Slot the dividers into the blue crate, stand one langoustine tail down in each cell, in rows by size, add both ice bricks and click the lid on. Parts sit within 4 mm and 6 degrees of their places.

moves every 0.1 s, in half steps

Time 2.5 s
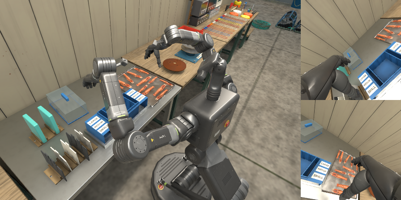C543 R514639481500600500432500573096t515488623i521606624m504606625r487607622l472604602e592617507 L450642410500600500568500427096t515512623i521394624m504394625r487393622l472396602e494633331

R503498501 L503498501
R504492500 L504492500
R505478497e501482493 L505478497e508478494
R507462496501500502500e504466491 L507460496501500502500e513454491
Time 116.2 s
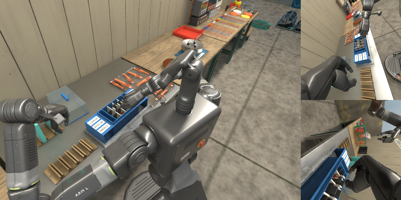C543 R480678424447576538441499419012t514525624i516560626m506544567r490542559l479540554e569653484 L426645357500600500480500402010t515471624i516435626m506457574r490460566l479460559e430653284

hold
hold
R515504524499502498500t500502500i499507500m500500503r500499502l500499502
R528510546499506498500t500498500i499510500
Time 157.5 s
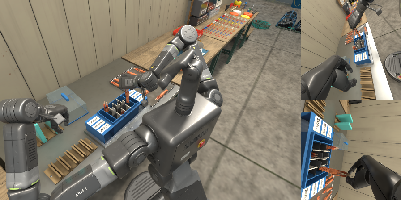C543 R478653436491564576401500488002t515534624i516559626m507544568r490541561l478540555e551592463 L426645357500600500480500402010t515471624i516435626m506457574r490460566l479460559e430653284

R465484444503458501500
R459486438503462501500
R452492432501466502500
R460514444501476502500
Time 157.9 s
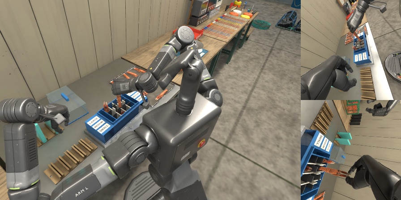C543 R469651423471563572407500463002t515534624i516559626m507544568r490541561l478540555e546593461 L426645357500600500480500402010t515471624i516435626m506457574r490460566l479460559e430653284

R477534469501486502500
R493530490
hold
Rt502504499
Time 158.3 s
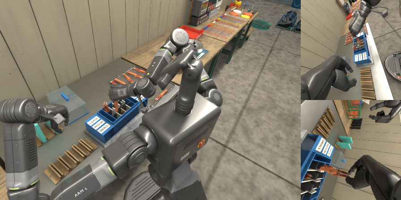C543 R466656420468562572409500460002t515534624i516559626m507544568r490541561l478540555e541596460 L426645357500600500480500402010t515471624i516435626m506457574r490460566l479460559e430653284

hold
hold
hold
hold
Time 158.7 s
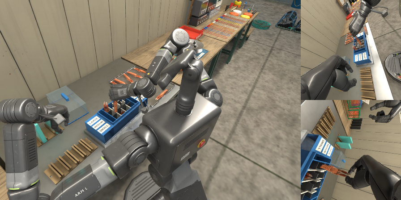C543 R466656420468562572409500460002t517534625i516559626m507544568r490541561l478540555e541596460 L426645357500600500480500402010t515471624i516435626m506457574r490460566l479460559e430653284

R504498503t499505499
R505498504
hold
hold
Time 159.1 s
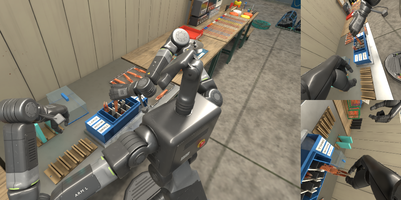C543 R467656420468562572409500460002t516535625i516559626m507544568r490541561l478540555e542596460 L426645357500600500480500402010t515471624i516435626m506457574r490460566l479460559e430653284

hold
R503502501500492500500
R503508501500484500500
R505526502501480502500e509518518
